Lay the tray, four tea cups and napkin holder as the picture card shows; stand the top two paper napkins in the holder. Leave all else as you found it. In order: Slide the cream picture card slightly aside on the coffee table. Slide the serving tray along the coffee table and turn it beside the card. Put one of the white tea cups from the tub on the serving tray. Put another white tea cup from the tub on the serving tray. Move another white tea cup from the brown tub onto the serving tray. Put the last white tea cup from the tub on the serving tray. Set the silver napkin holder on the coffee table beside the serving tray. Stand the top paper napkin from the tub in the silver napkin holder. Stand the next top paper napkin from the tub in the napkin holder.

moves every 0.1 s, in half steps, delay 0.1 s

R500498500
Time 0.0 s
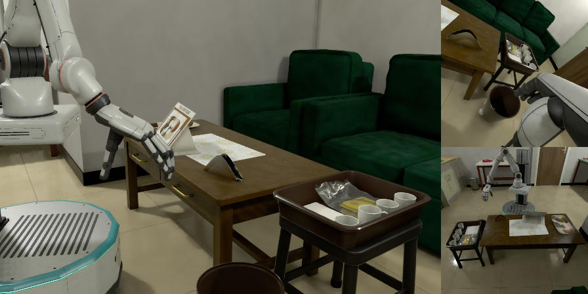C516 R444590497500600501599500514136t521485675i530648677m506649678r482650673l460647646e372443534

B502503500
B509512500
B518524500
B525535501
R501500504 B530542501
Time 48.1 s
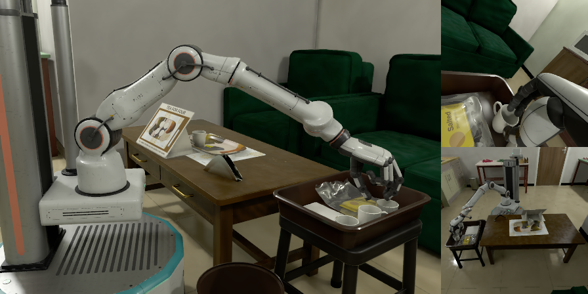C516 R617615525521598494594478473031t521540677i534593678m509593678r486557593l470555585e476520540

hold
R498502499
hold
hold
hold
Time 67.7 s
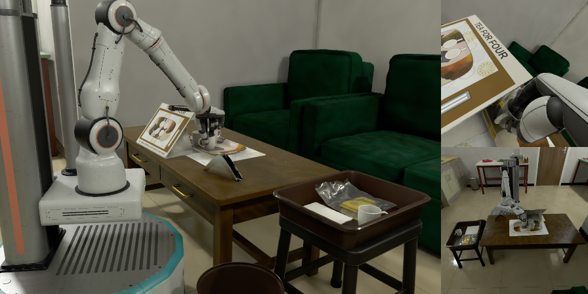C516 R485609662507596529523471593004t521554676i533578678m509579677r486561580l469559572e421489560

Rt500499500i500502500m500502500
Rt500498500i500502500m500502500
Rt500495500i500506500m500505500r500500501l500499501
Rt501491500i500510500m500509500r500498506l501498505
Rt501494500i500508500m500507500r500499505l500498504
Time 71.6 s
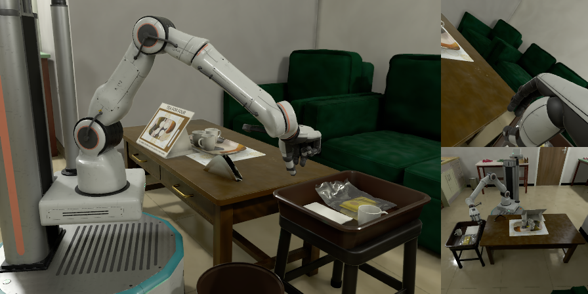C516 R564604556518594530549465580032t522540676i534593678m509593678r486557594l470555585e454502533

R574506398501510496500
R576506397501510496500
R576506397499510496500
R576506399499510498500
R573506400501510496500
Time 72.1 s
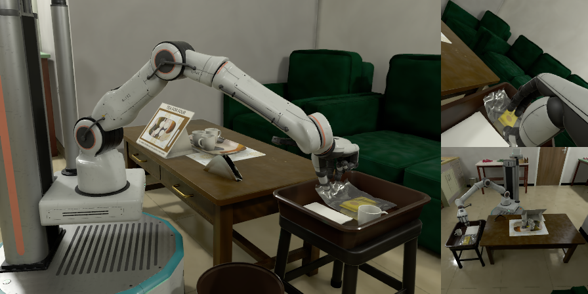C516 R585606528521593530555464575032t522540676i534593678m509593678r486557594l470555585e468518520

R566512411501508496500
R559514423499508496500
R545524442499508496500
R526538468
R512538487
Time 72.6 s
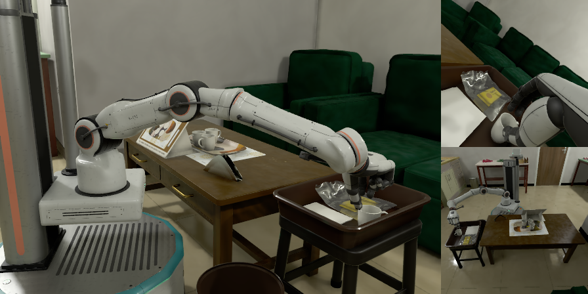C516 R600612507523593529560463571032t522540676i534593678m509593678r486557594l470555585e479543508

R505518497
R502500501
hold
hold
hold
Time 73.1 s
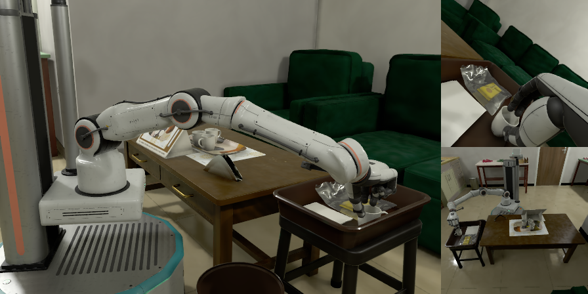C516 R602616506524593529560462571032t522540676i534593678m509593678r486557594l470555585e481548507

hold
R499498502
hold
R499498502
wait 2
R502514501t500505500i500496500m500495500
R504530499
R502534499t500505500i500496500m500495500
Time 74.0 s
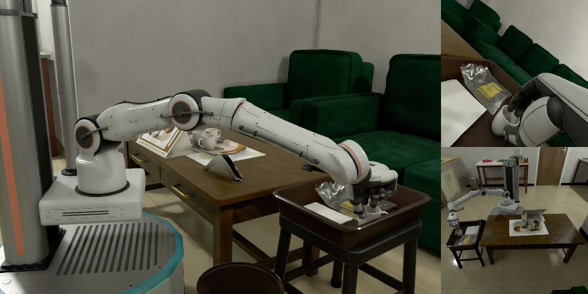C516 R602618506524593529560462571027t522542676i534591678m509590678r486557594l470555585e481549507

R501526498t500504500i500496500m500495500
R500514500t500504500i500496500m500495500
Rt500504500i500496500m500495500
Rt500504500i500496500m500495500
Rt499504500i500496500m500495500
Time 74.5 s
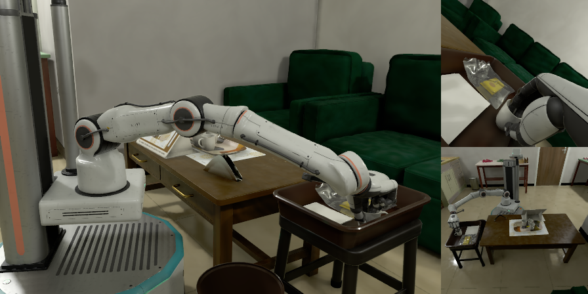C516 R603623506524593529560462571013t522549676i534584678m509582678r486557594l470555585e482553507

Rt499504500i500496500m500495500
Rt500504500i500496500m500495500
Rt500501500i499500500m500499500
Rt501507498i499498499m500497498r500501498l500500498
Rt501514495i499495498m499494496r500500496l501500496
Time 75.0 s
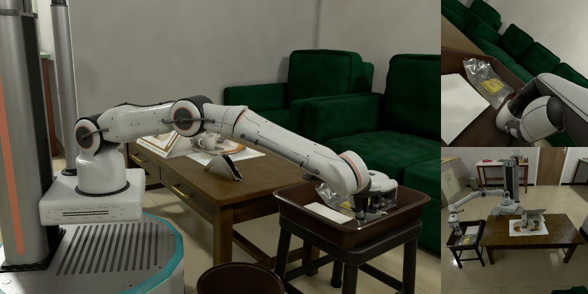C516 R603623506524593529560462571007t521551677i533581678m509578679r486557594l470555585e482553507

Rt502517494i499492497m499492496r500500496l501501496
Rr500500496l501501496
R498490499i499491497m499492496r500500496l501501496
R498466499t501516495r500501496
R498434501i499492498r500501496l500501497
